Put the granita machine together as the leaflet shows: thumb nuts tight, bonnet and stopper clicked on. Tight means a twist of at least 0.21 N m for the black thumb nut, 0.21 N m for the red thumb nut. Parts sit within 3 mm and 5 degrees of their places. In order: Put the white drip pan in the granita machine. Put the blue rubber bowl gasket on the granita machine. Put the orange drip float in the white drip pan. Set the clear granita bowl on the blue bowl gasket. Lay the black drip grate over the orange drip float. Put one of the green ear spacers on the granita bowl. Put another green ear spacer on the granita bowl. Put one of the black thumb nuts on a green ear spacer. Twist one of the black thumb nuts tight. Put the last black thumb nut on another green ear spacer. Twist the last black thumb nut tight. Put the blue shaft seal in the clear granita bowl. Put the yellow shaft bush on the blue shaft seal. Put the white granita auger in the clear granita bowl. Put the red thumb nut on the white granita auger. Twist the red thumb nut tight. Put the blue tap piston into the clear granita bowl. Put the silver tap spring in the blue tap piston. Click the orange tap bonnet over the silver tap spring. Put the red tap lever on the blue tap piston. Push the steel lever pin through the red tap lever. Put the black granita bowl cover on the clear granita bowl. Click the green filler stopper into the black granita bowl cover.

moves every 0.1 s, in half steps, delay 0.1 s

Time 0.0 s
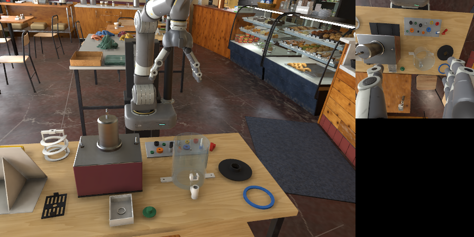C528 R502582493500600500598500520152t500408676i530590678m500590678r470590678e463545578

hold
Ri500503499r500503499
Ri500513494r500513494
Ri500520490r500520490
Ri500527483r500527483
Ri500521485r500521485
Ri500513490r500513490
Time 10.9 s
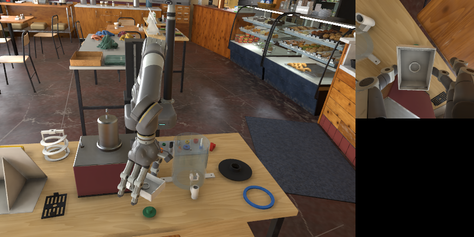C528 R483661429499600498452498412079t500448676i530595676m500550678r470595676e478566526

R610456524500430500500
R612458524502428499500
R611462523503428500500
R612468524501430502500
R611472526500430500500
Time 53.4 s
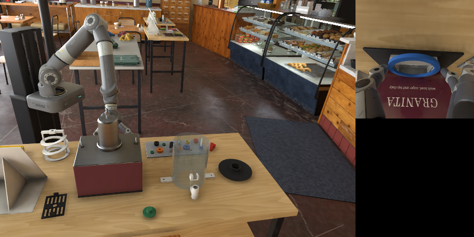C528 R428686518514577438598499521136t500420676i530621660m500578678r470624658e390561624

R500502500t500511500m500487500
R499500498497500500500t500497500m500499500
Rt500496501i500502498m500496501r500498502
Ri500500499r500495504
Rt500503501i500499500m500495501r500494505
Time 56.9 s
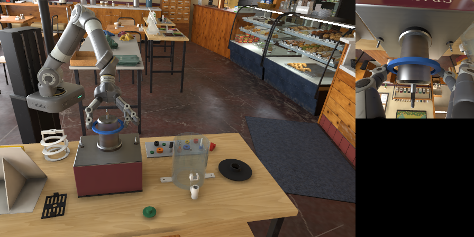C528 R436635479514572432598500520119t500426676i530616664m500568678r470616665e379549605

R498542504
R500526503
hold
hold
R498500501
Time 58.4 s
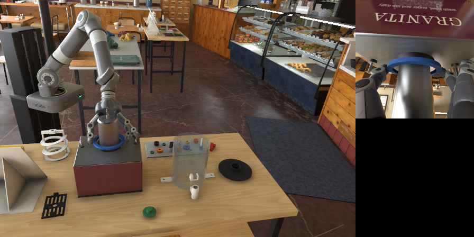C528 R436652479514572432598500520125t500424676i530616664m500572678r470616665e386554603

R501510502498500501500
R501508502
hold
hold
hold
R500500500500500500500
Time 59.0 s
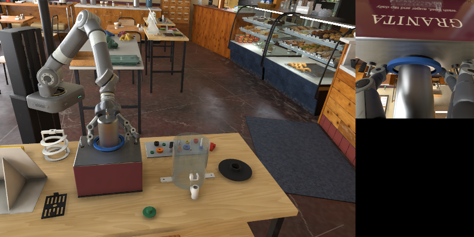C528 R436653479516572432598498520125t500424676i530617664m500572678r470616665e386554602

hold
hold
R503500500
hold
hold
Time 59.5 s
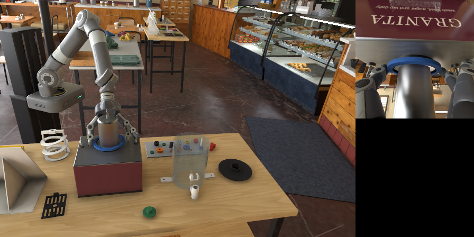C528 R436653479516572432598497520125t500424676i530616664m500572678r470616665e385553602

hold
R500500500500500500500
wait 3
Rt500503501i500499501m500495501
Rt500501500i500501499m500498500
Rt500499500i500501500m500501500
Rt500498500m500502500
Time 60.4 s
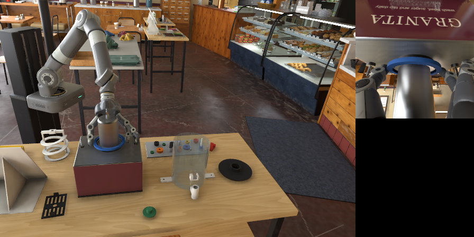C528 R436653479516572432598497520126t500423676i530616664m500572678r470616665e385553602

Rt500496500m500503500
Rt500496500i500499501m500504500r500501500
Rt500496500i500501499m500505500r500505496
Rt500498500i500506495r500506495
Rt500500501i500504497
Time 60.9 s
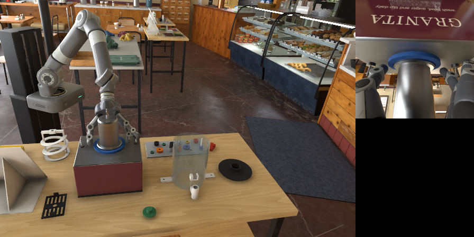C528 R436653479516572432598497520136t500418675i530618663m500577678r470617663e385553602

Ri500507494
R498498501t500501500i500506494r500505496
R498492507498500504500i500504496r500505496
R496486518498500507500i500502498
R493480540
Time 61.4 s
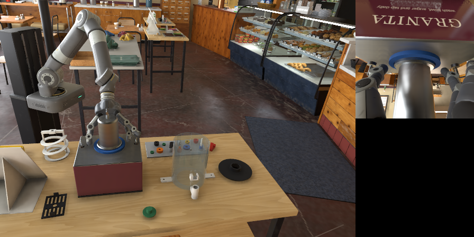C528 R435652480515572432598498520137t500419676i530624657m500579678r470623658e385553603

R487476555
R486476557r500502498
R491482547
R494488532
R496494518
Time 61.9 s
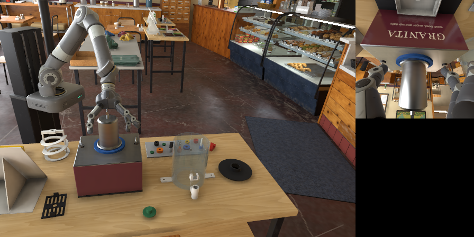C528 R433646493515572432598500521137t500419676i530625657m500579678r470623659e379550616

R498498507
hold
R500500500
hold
hold
R503500500t500501500m500498500r500502498
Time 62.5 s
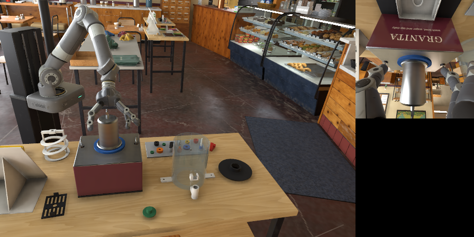C528 R432645496514572432598500520137t500419676i530625657m500579678r470623659e378550618

R513500507503498500500t500509500m500489500
R527498515503494500500t500512500m500487500
R548498523504488502500t500510500m500487500
R570500535507482502500t500507500m500487500
R587500537511476501500t500505500m500487500
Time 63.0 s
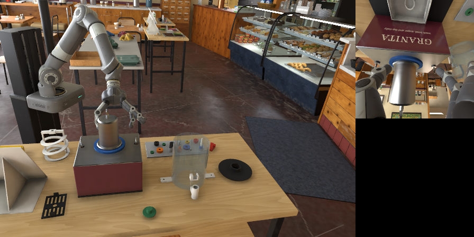C528 R441645500518574435596501527112t500429676i530625657m500564678r470622660e378549617

R594500536514472505500t500506500m500487500
R595502535515466506500t500508500m500487501
R599506537516462505500t500510500m500487500
R600510534516462505500t500510500m500488500e518510435
R600514531516460508500t500510500m500488500e531522438
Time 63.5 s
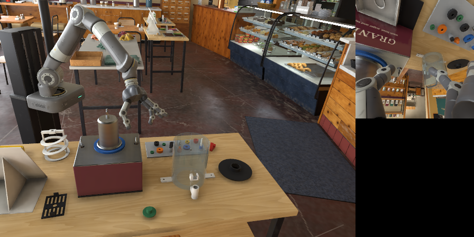C528 R468647511530582452584500554082t500439676i530625657m500544678r470622660e378548604

R600522531516458511500t500510500m500488500
R599526530516458511500t500510500m500488500
R596534529513460510500t500512500m500488500
R593544529513462510500t500512500m500495500
R588556528511464511500t500512500m500495500
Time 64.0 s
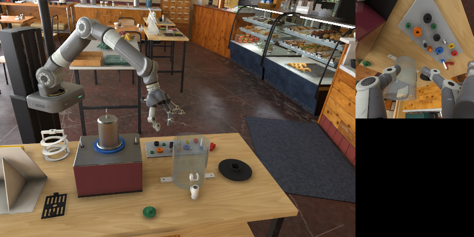C528 R495654520534591476558500582049t500454676i530625657m500526678r470622660e391559588

R578566526509466511500t500512500m500496500
R560572522506472508500t500512500m500497500
R542574518505478506500t500512500
R520566510504484505500t500502499i500499501m500496499r500502498
R508558504501490502500t500500499i500496504r500500499
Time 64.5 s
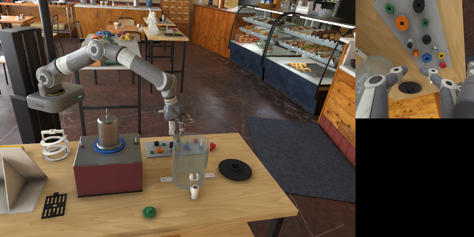C528 R512673526528595491534499594028t500471676i530625657m500522678r470622660e406582576

R501540502502496499500t500501500i500501500m500499500r500503497
R500526500t500503500i500498502m500499500r500503498
R499512498r500502498
Rt500502500i500497502
Rt500499500i500502498m500502500r500503497
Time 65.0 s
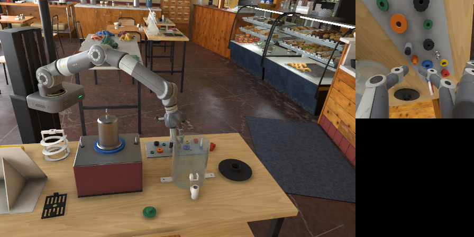C528 R513681526528596492531498595024t500473675i530622659m500519677r470621660e408588574

Rt500501500i500501499m500499500r500501499
Rt500502501i500503497m500502501r500503497
Rt500501500i500500499m500499500r500501500
Rt500501500i500497502r500497502
Rt500502500i500502499m500502500r500501499
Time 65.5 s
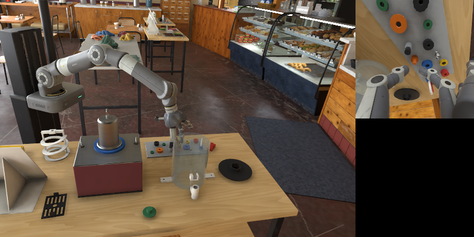C528 R513681527528596492532498595023t500474676i530622658m500520678r470624658e408587574

R500502500
R501510502
R503518500
R502526499
R500530500
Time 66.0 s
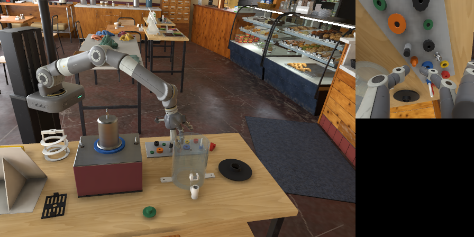C528 R513684527528596492532498595023t500476676i530624658m500522678r470624657e408588574

R498524501
R500516500
hold
hold
Rt500504500m500496500
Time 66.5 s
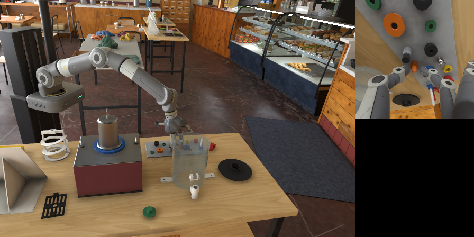C528 R513689527528596492532498595023t500476676i530624658m500522678r470624657e409591573

Rt500505500m500495500
Rt500505500
Rt500505500m500495500
Rt500505500m500495500
Rt500505500m500495500
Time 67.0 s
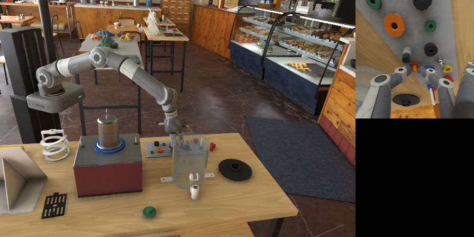C528 R513688527528596492532498595011t500482676i530624658m500516678r470624657e409591573

Rt500501500m500499500
Rt500503499i500499500m500495498r500499502
Rt500505497i500496503m500490495r500495505
Rt500507497i500492506m500488495r500493506
Ri500493505r500493506
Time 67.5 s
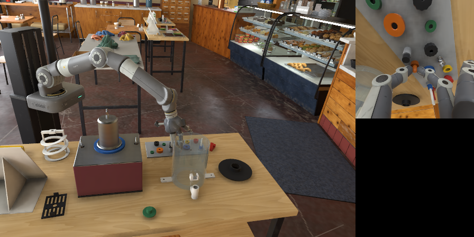C528 R513688527528596492532498595007t500483676i530617663m500514678r470622659e409591573

Rt500507497i500495503r500492506
Ri500498501r500492506
Ri500501499r500492506
Ri500503498m500489496r500492505
R500498500
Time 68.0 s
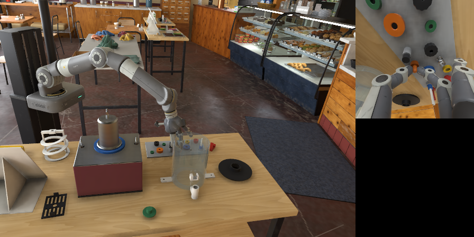C528 R513688527528596492532498595007t500484675i530604673m500514678r470610669e409591573

R498484501e500494510
R496464501500502500500r500494503
R478442501500508500500
R457428500500516500500i500503498r500494503
R427428501500526500500r500495502
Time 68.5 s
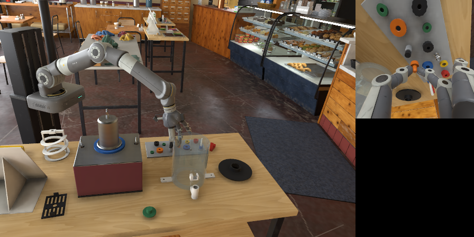C528 R510679527528595491536498593007t500484675i530605672m500514678r470601674e407585576

R403440502500534503500
R388454498500538503500r500496502
R382468498501542502500
R378482496501546502500e444436551
R375492493500548503500
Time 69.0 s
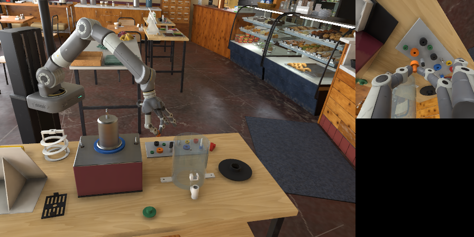C528 R481665527525595482566497575007t500484675i530604673m500514678r470595676e391560587

R376500490501548504500
R377504484501546504500
R379512477500544503500
R383518469500542503500
R397524461500534503500
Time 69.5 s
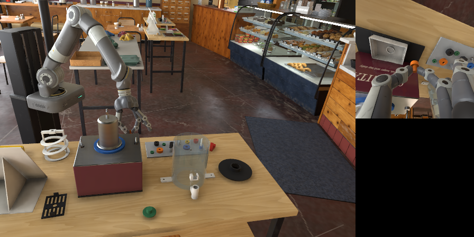C528 R446667522514595474591497540007t500484675i530605673m500514678r470595677e377547597

R416530456500528503500
R444536460500520503500e519510488
R470540465500512503500e529518485
R487536480501506502500e526518488
R495526494500502500500e515512493
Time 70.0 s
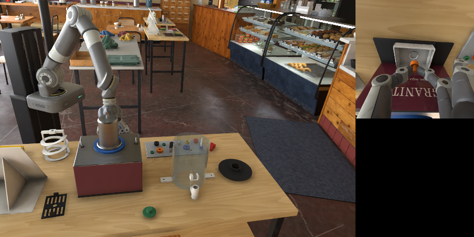C528 R429676512508596472598498521007t500484675i530605673m500514678r470595677e377548594

R498512501
hold
hold
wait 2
R500502497502500496500
R500506497504500495500
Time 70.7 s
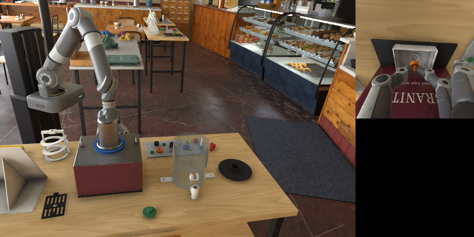C528 R429678512508596472598498521007t500484675i530605672m500514678r470595677e379549593

R499510498
R500514500
R500518500
R500522500
R500522500
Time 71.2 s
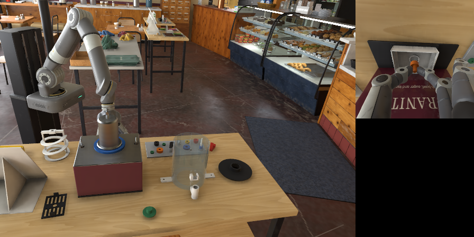C528 R429682511510596473598496521007t500484675i530605672m500514678r470595677e380550590

R500522500
R500518500
R500514500
hold
hold
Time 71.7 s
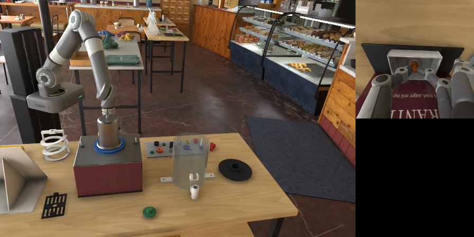C528 R429687511510596473598496521007t500484675i530605672m500514678r470595677e382552588

hold
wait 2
Rt500503499i500502499m500494498
Rt500499500i500501500m500499500
Rt500498500m500501500
Rt500497500m500503500
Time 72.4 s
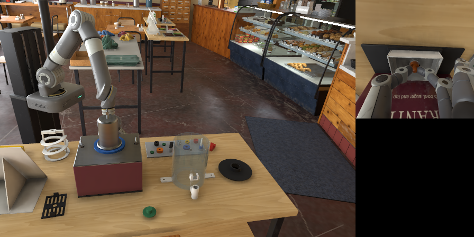C528 R429687511510596473598496521009t500483676i530606672m500515678r470595677e382552588

Rt500497500m500504500
Rt500495500i500506496m500506500r500509496
Ri500512491r500517491
Ri500509493r500517490
Rt500498500i500513490r500514490
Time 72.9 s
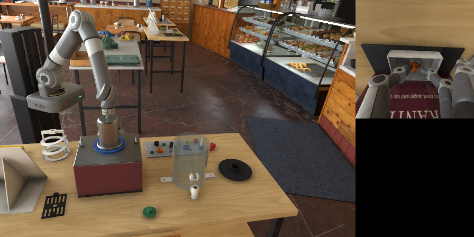C528 R429687511510596473598496521020t500477676i530609669m500521678r470607671e382552588

Ri500513490r500512491
R500494500i500510492r500511491
R500486500i500505496
R500474500i500504496r500504496
R500466500r500502498
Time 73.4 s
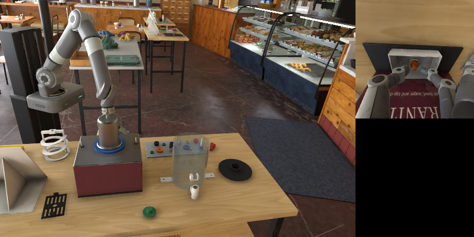C528 R429685511510596473598496521022t500476676i530621660m500522678r470623658e381551589

R501468502i500503497
R500476500
R500488500
R500496500
hold
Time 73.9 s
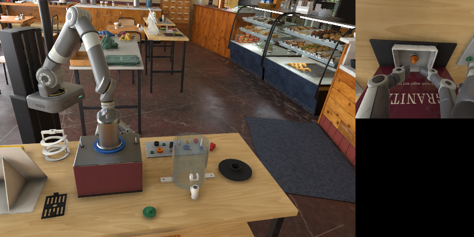C528 R429679512510596473598496521022t500476676i530624657m500522678r470624657e378548591

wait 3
Rt500495502m500505501
Rt500471505i500499501m500529504r500499501
Rt500439500i500496502m500557501r500497502
Rt500422486m500577487r500495503
Rt500435479i500496502m500568477
Rt500456478m500540481
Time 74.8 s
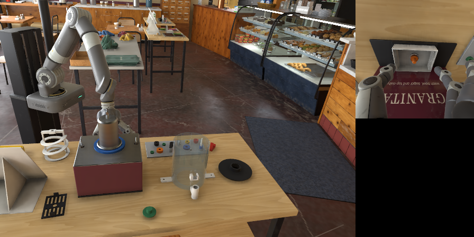C528 R429679511510596473598496521129t500425679i530620659m500577680r470621659e378548591

Rt500477485m500518489
Rt500490493
Rt500498498m500503498
Rt500500499
Rt500497497
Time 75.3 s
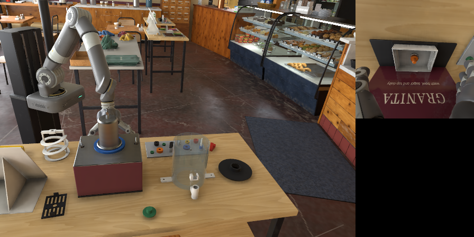C528 R429679511510596473598496521152t500383659i530619660m500618661r470619660e378548591

R499494506
R496484518
R493464530t500499499
R491438537
R494420525
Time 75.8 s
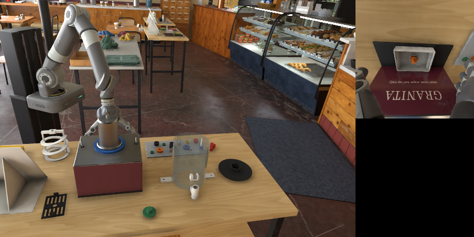C528 R428675515510596473598495521152t500381656i530619660m500618660r470619660e374546594

R500412497e458478517
R506420475
R507438467
R506454468
R503468480
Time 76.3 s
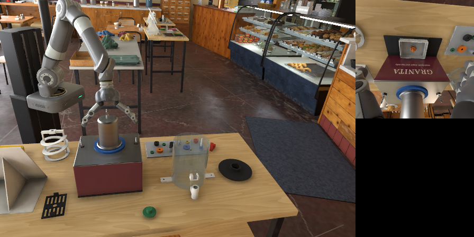C528 R429653514510596473598495521152t500381656i530619660m500619660r470619660e363540598

R502482493
R500492497
hold
hold
hold
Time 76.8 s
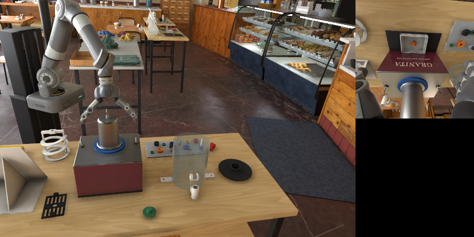C528 R429649511510596473598496521152t500381656i530619660m500619660r470619660e363540597

R501496502
R501486502e501486502
R500472500e503470500
R500460500e500460500
R500452500e496458501
R500452500e496458501
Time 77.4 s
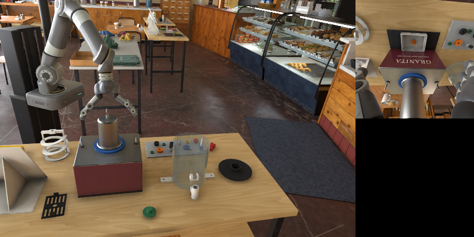C528 R429643511510596473598496521152t500381656i530619660m500619660r470619660e363534597

R500458500e500460500
R500460500e500460500
R500460500e500460500
R498460501e500460500
R500460500e501460502
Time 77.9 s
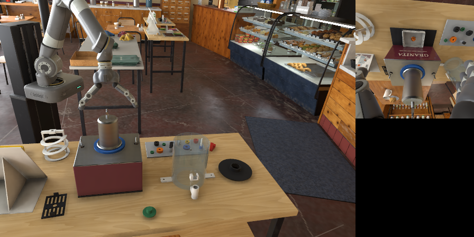C528 R429630511510596473598496521152t500381656i530619660m500619660r470619660e362523597

R500462500e501460502
R500462500e500460500
R500468500e503462500
R500480500e507470500
hold
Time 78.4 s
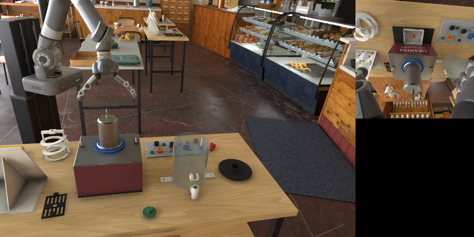C528 R429619511510596473598496521152t500381656i530619660m500619660r470619660e363512597

hold
hold
hold
hold
B500500503
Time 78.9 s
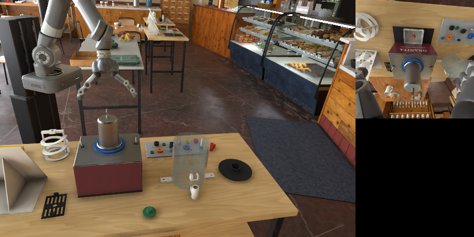C528 R429619512510596473598496521152t500381656i530619660m500619660r470619660e363510597

B500500515
B500500530
R502498503 B500500538
B500500532
B501500516
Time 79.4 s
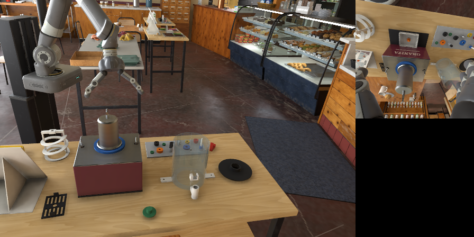C528 R436619521512596474596496528152t500381656i530619660m500619660r470619660e364510601

R498500497 B506500503
B516500499
R502502499 B529500500
B540500500
B549500500
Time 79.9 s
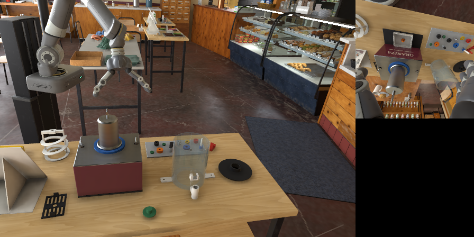C528 R445618523513596474595495531152t500381656i530619660m500619660r470619660e370510601

B556500500
B560500500
B562500501
B561500501
B557500501
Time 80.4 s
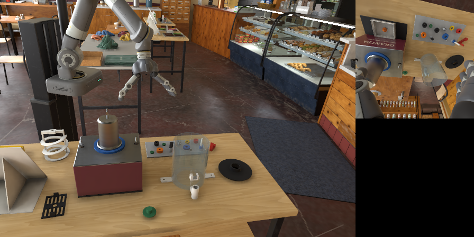C528 R476619517513596474595496531152t500381656i530619660m500619660r470619660e401510595

B550500501
B541500501
B530500500
B518500500
hold
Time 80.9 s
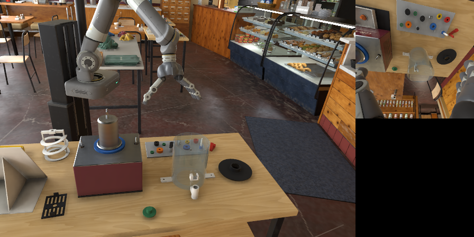C528 R501619512512596474595496531152t500381656i530619660m500619660r470619660e426510589

hold
R505504491501500502500t500501502i500498501m500498501r500498501 B500500500
R522516476504502502500t500510509i500489507m500489507r500488507
R543528457508504504500t500513511i500487508m500487508r500487508
R552534442515506506500t500508507i500489507m500489508r500489507
